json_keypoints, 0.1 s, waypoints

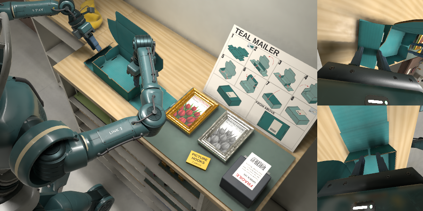R 532 -71 71, -5 9 -100, -100 2 5, 33. L 538 201 74, 11 -50 -86, -11 -87 49, 40. Base. Camera -59 -721 1124, 42 40 -81, 67 -74 -1
{"right": {"points": [538.0, -80.9, 190.1, 558.5, -71.1, 69.3, 505.3, -70.0, 72.1]}, "left": {"points": [524.6, 261.1, 177.2, 534.8, 175.5, 88.6, 541.4, 227.0, 59.6]}, "base": [0.0, 0.0, 0.000]}

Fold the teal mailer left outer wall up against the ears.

{"right": {"points": [538.6, -81.2, 173.7, 558.1, -72.1, 52.6, 504.4, -70.9, 56.0]}, "left": {"points": [523.8, 240.6, 179.2, 535.4, 148.9, 94.0, 544.4, 213.8, 58.1]}, "base": [-0.1, 0.0, 0.000]}
